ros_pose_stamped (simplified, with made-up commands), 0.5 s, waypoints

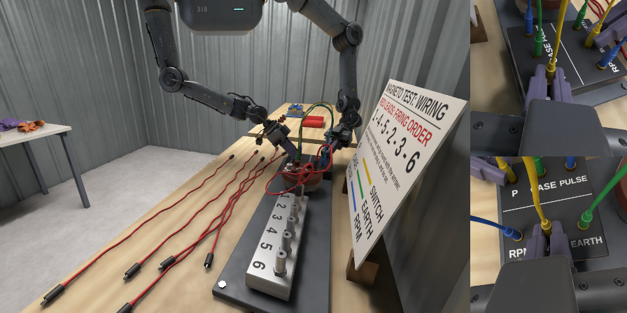R 276 258 72, 35 64 -68, 87 -48 -1, 10. L 280 381 71, 53 -72 -44, -81 -59 -1, 10. Base. Camera 1045 -48 396, -92 8 -39, 10 100 -2
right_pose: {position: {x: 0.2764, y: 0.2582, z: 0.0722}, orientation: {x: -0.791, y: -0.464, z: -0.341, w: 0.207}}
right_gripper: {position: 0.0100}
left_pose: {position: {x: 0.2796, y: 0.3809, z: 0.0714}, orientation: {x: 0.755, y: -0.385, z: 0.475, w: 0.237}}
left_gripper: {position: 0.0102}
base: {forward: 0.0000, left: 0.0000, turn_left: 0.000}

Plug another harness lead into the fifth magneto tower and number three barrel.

right_pose: {position: {x: 0.2771, y: 0.2577, z: 0.0712}, orientation: {x: -0.794, y: -0.462, z: -0.339, w: 0.204}}
right_gripper: {position: 0.0250}
left_pose: {position: {x: 0.2782, y: 0.3809, z: 0.0705}, orientation: {x: 0.756, y: -0.386, z: 0.472, w: 0.236}}
left_gripper: {position: 0.0252}
base: {forward: -0.0001, left: 0.0000, turn_left: 0.000}
